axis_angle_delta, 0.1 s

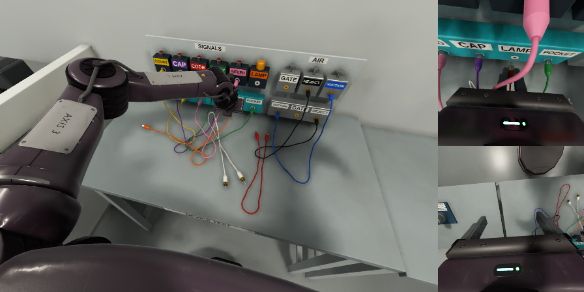R 344 -384 381, 0 0 -100, 0 100 0, 110. L 734 112 60, 64 -1 -77, -1 -100 1, 13. Base. Head 14 52. Camera 128 17 584, 60 15 -79, 24 -97 0

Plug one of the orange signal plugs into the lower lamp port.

right position: 0.0 0.0 0.0
left position: 0.5 -0.6 -0.1; rotation: 0.22 0.77 0.60 0.1; gripper: 0.0
base: 0.0 0.0 0.0
head: -0.1 0.0
